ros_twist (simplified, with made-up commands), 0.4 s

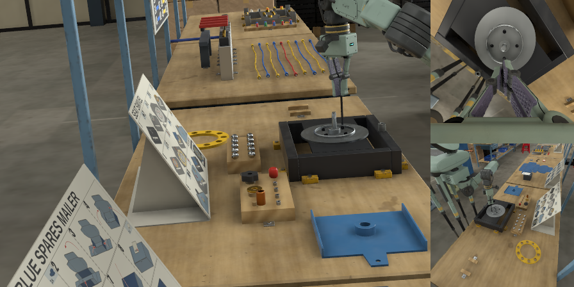R 514 -58 182, -3 5 -100, 70 -72 -5, 3. Base. Camera 797 1758 614, 4 -96 -29, -100 -1 -9

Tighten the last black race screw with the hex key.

twist: {linear: {x: 0.002, y: -0.003, z: -0.002}, angular: {x: 0.00, y: 0.00, z: 1.67}}
gripper: {position: 0.000}
cmd_vel: {linear: {x: 0.000, y: 0.000}, angular: {z: 0.000}}
